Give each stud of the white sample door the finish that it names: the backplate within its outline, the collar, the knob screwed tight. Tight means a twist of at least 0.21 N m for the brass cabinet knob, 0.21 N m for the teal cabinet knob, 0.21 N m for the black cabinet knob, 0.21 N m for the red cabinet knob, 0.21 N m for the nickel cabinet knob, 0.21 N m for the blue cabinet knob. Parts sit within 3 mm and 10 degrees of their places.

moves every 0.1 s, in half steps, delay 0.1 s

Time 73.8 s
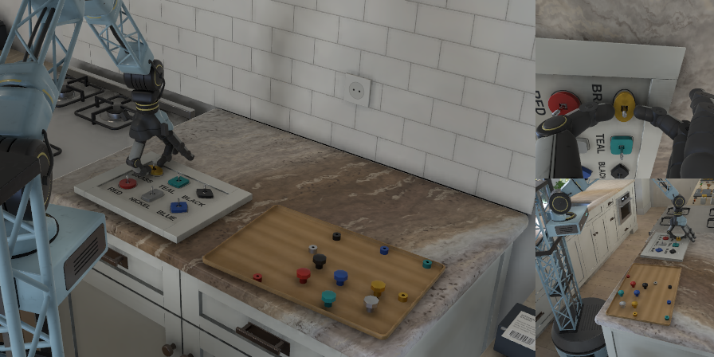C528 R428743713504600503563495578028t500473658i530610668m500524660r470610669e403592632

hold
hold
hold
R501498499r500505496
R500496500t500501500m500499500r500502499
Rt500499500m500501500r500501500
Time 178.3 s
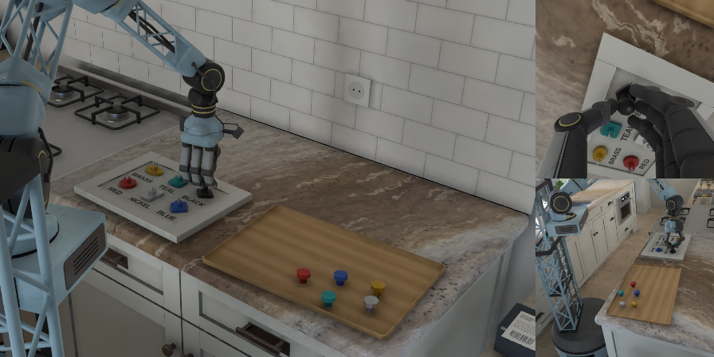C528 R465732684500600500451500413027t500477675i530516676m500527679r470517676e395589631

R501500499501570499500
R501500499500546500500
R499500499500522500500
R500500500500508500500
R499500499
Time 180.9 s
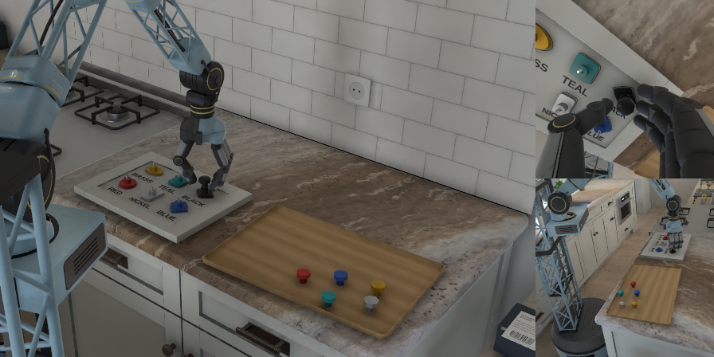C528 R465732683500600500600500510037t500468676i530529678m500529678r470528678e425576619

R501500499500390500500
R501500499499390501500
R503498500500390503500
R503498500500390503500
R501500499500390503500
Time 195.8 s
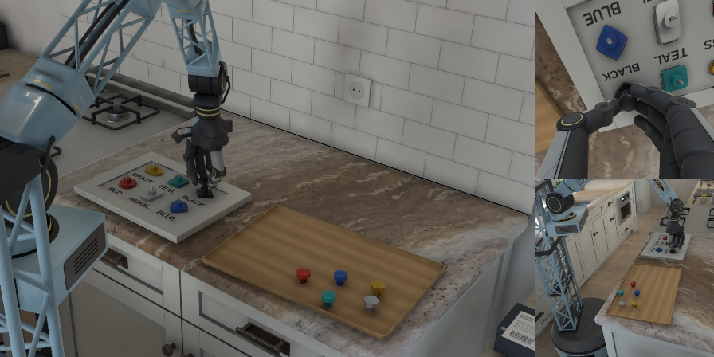C528 R468733682499600501466499594021t500482673i530516674m500527678r470529678e450577608

R494500492499608499500
R493500493499608499500
R491500494499606499500
R490500496499606499500
R489500497497608500500
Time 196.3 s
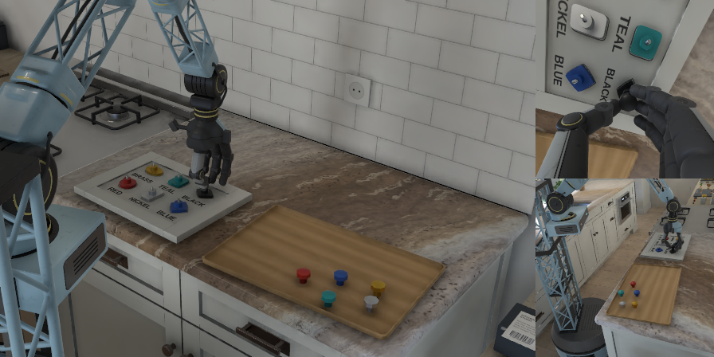C528 R466733680499600501557499582021t500482673i530516674m500527678r470529678e437575613

R490500499497608500500
R490500502497606500500
R490500502499606499500
R490500504499608499500
R492500506497608500500
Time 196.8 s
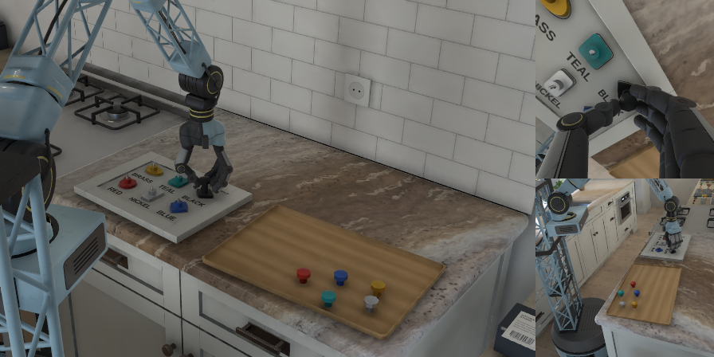C528 R464733680500600501600500501021t500482673i530516674m500527678r470529678e422576619

R493500507497606500500
R494500509500606500500
R496500507500608500500
R497500509500606500500
R500500508500602500500
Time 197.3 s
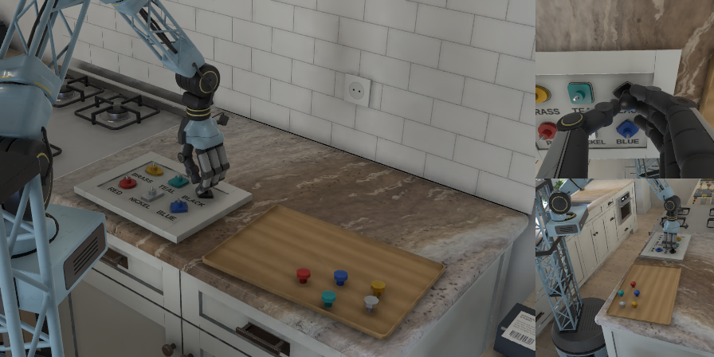C528 R462733683500600500559500419021t500483673i530516674m500527678r470529678e407581625

R501500507500594500500
R503500506500584500500
R501500504500568500500
R503500503501554499500
R501500501501538501500
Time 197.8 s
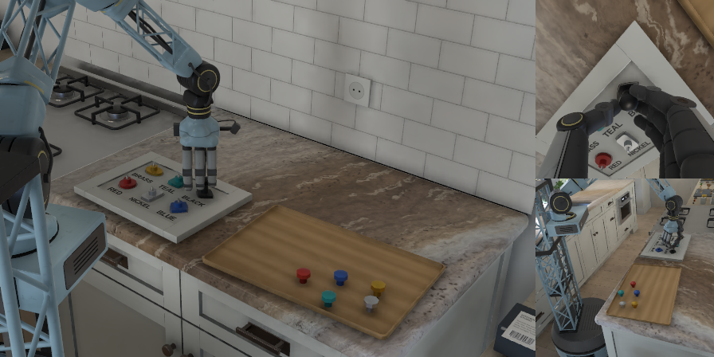C528 R462733684500600500496500400020t500483673i530516674m500527678r470529678e398587630

R501500499501528501500
R501500499
R500500497501508499500
hold
hold
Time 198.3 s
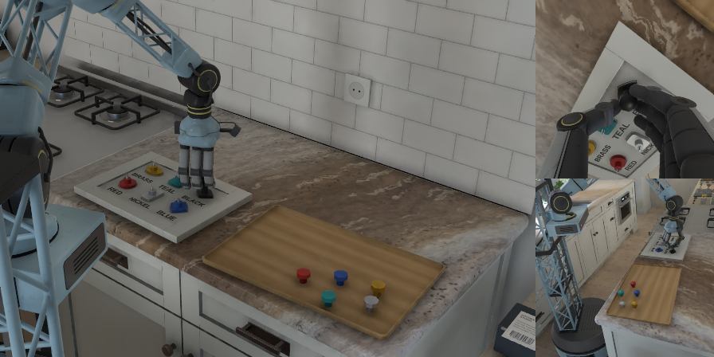C528 R463733685500600500484500401020t500483673i530516674m500527678r470529678e396588630

Rt500522489i500488495m500484495
R499498496t500509496i500495498m500494498
R500498494t500499500i500500501m500500501
Ri500501500m500501500r500501500
Rr500502500
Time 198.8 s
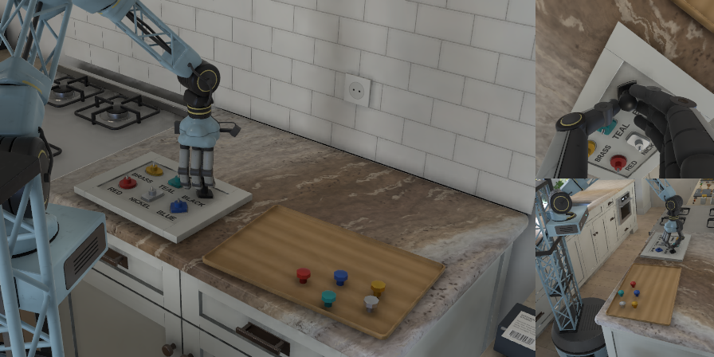C528 R463733684500600500484500401024t500480674i530516675m500528678r470529678e397587630

Rt500501499i500502499m500501499
Rt500499499i500504500m500503500r500504500
Rt500492500i500510502m500507500r500506500
Rt500486501i500515503r500506500
Rt500484502i500515504m500504500r500503500
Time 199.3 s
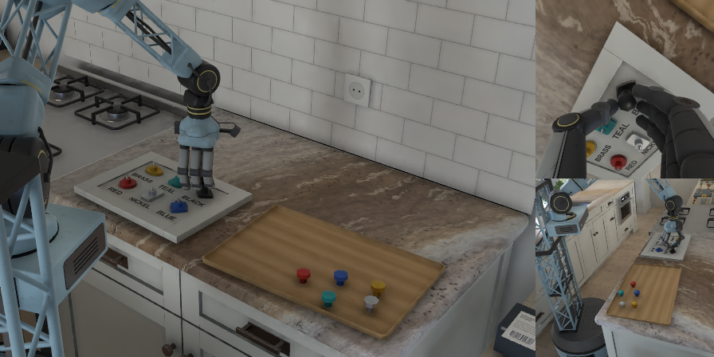C528 R463733684500600500483500401036t500474674i530525676m500533678r470535678e397587630

Rt500490502i500508502m500501500
R500494500t500496501m500498500r500498500
R500484500
R500468500t500501500r500497500
R500458497
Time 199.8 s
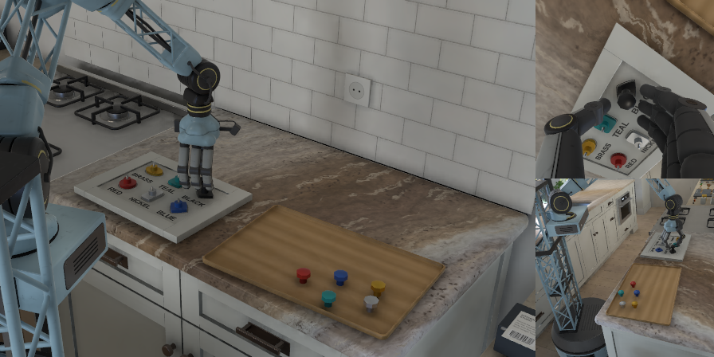C528 R463730684500600500483500401045t500464676i530533678m500533678r470534678e396585629

R504462493499494501500
R511474483499486501500
R528488463499470501500
R543496439499452501500
R556500417497436500500
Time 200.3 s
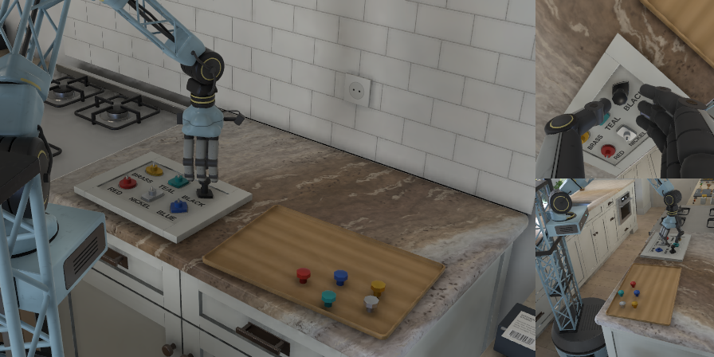C528 R467725677500600499504499400044t500465676i530533678m500533678r470533678e401578624

R564498409497426500500
R565498402497422500500
R570500397497418500500
R568500396497418500500
R570500397497418500500
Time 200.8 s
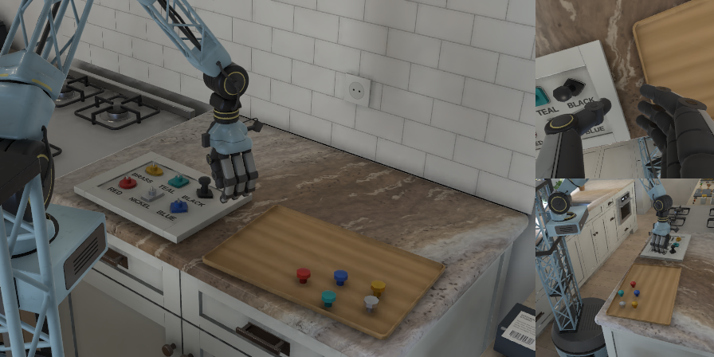C528 R485725652502600498567498426044t500465676i530533678m500533678r470533678e422567612

R567498400499420499500
R564500403499424499500
R560500407499428499500
R557500413499432499500
R556498417499434499500
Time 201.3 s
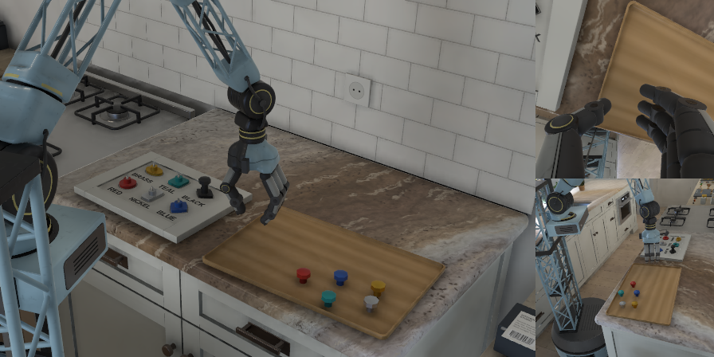C528 R501725628505600499598495483044t500465676i530533678m500533678r470533678e443560596

R553500420500436500500
R552500424500438500500
R551500424501440499500
R549500427501442499500
R547500426501444499500
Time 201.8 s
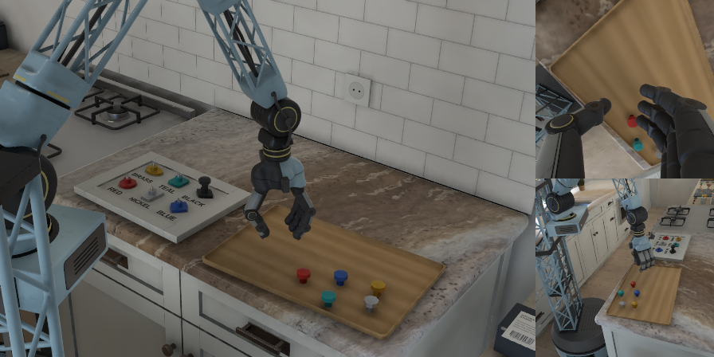C528 R515725608506600503592494537044t500465676i530533678m500533678r470533678e460557577

R547504429501444499500
R549510427501444499500e552506436
R539522440500454500500e545516457
R524536464500470500500e542524477
R511538486500486500500
